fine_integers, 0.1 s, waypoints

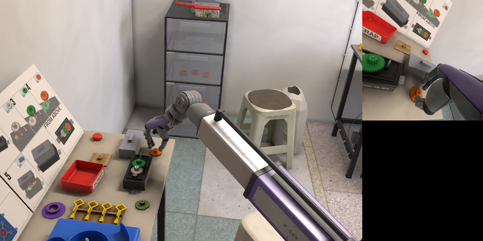R 691 -422 33, 0 0 -100, 96 -28 0, 22, tips 15 29 122, 24 66 123, 6 66 123, -8 31 79, -18 32 71. Base. Camera 316 646 827, 22 -82 -52, -96 -28 3
69098,-42163,3262,-25096,-18891,-39,2209,1492,2905,12175,2356,6595,12308,617,6632,12303,-833,3132,7852,-1795,3192,7061,0,0,0

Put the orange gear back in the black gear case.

69098,-42163,2062,-25100,-18886,-40,2213,1507,2919,12188,2353,6533,12335,615,6639,12300,-836,3145,7754,-1752,3209,7105,49,-14,0
